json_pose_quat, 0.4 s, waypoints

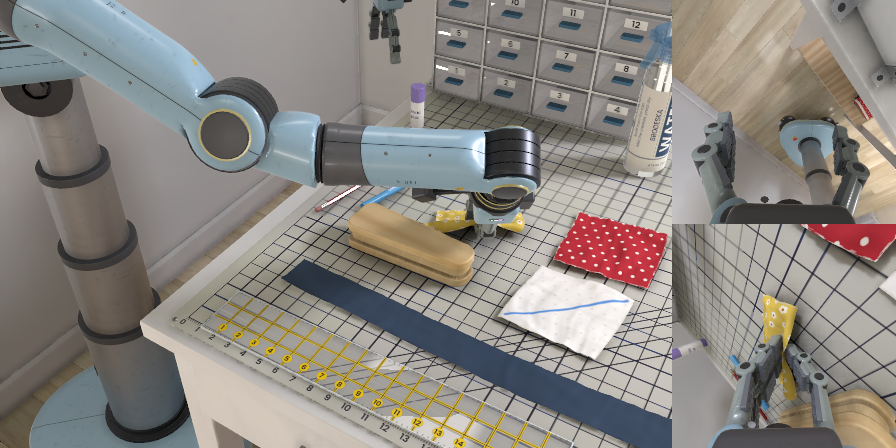R 605 -338 20, 13 56 -82, -18 -80 -57, 2. L 615 241 30, 0 0 -100, 0 -100 0, 104. Camera 265 -1106 665, 13 78 -61, 98 -20 -4
{"right": {"position": [0.605, -0.338, 0.020], "rotation": [0.297, -0.948, 0.106, -0.036], "gripper": 0.002}, "left": {"position": [0.615, 0.241, 0.030], "rotation": [0.000, -1.000, 0.000, 0.000], "gripper": 0.104}}

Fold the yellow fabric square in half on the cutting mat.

{"right": {"position": [0.607, -0.330, 0.025], "rotation": [0.298, -0.949, 0.102, -0.035], "gripper": 0.024}}
